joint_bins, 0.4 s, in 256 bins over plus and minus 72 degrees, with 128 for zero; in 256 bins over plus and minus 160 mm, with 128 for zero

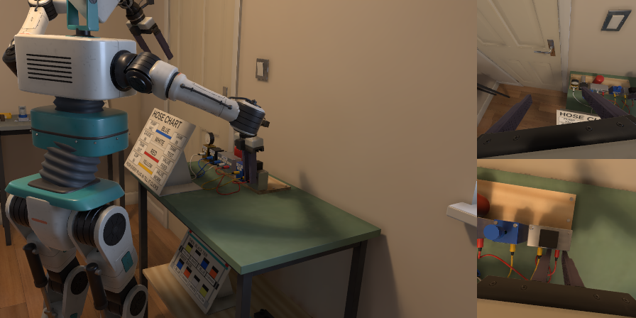R joints 36 65 -46 99 -117 84 -118, 444 -419 56, 9 -7 -99, -57 -82 1, 27. L joints 131 29 -103 91 -81 70 -134, 574 75 472, 58 -18 -79, -30 -95 0, 128. Torso joints 383. Base. Camera -953 -974 551, 88 38 -27, 41 -91 5

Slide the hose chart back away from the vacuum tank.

148 111 128 126 131 164 160 53 128 128 128 128 128 128 128 255 128 128 128 128
